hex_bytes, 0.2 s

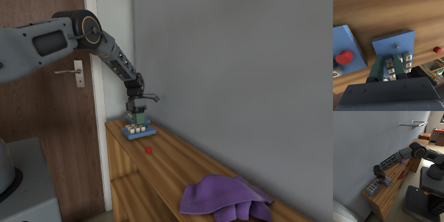R -123 267 739, 14 97 -21, 53 -26 -81, 26. Base. Camera 318, 1 28 96, 100 -2 0

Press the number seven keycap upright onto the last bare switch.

80180A7CF800800800A87800800800
